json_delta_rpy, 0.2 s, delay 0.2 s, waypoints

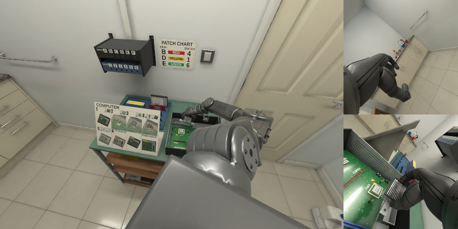R 285 -627 129, 17 -5 -98, 95 26 15, 49, tips 13 8 104, 20 69 105, 6 69 105, -8 36 47, -18 35 43. L 530 299 378, 41 8 -91, -90 15 -40, 28, tips 13 -11 91, 13 -67 92, 5 -36 62, -8 -34 55, -18 -33 50. Base. Head -60 46. Camera 91 -71 772, 35 -60 -72, -87 -50 0

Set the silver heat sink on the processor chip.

{"right": {"position": {"x": 23.9, "y": 29.9, "z": -47.3}, "rotation": {"roll": 2.8, "pitch": 9.6, "yaw": 5.7}, "grip": 0.43, "thumb": {"thumb_x": 0.9, "thumb_y": 24.0, "thumb_z": -4.0}, "index": {"index_x": -1.2, "index_y": -13.4, "index_z": -2.1}, "middle": {"middle_x": -0.3, "middle_y": -12.4, "middle_z": -2.8}, "ring": {"ring_x": -0.1, "ring_y": 0.1, "ring_z": -0.2}, "little": {"little_x": 0.6, "little_y": -0.9, "little_z": 0.8}}, "left": {"position": {"x": 0.0, "y": 0.1, "z": 0.0}, "grip": 0.36, "thumb": {"thumb_x": -0.8, "thumb_y": 0.6, "thumb_z": 0.1}, "index": {"index_x": -0.2, "index_y": -0.1, "index_z": 0.0}, "middle": {"middle_x": 0.0, "middle_y": 0.0, "middle_z": 0.1}, "ring": {"ring_x": -0.1, "ring_y": -0.1, "ring_z": -1.0}, "little": {"little_x": 0.2, "little_y": 0.0, "little_z": 0.1}}, "base": {"forward": -0.4, "left": 0.4, "turn_left": 0.0}, "head": {"pan": 0.1, "tilt": 0.0}}
